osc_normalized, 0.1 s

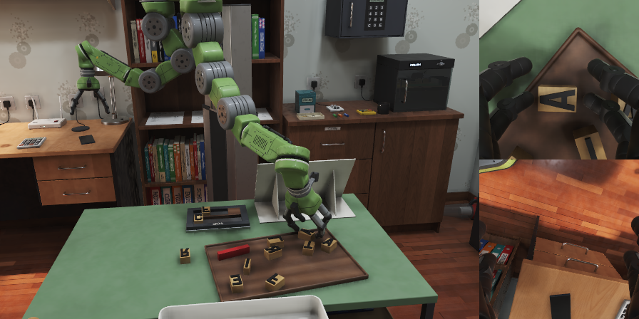R 360 -387 207, 10 8 -99, 99 -13 9, 126, tips 18 -74 147, 18 74 147, -18 74 147, -18 -74 147. L 22 693 37, -39 -15 -91, -36 93 0, 50, tips 18 33 147, 18 -33 147, -18 -33 146, -18 33 147. Base. Camera 708 1471 619, -48 -81 -35, -85 52 -2

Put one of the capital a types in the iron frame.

[0.000, 0.000, 0.000, 0.000, 0.000, 0.000, -1.00, 0.000, 0.000, 0.000, 0.000, 0.000, 0.000, 0.000, 0.000, 0.000, 0.000, 0.000, 0.000, 0.000, 0.000, 0.000, 0.000, 0.000, 0.000, 0.37, 0.000, 0.000, 0.000, 0.000, 0.000, 0.000, 0.000, 0.000, 0.000, 0.000, 0.000, 0.000, 0.000, 0.000, 0.000]
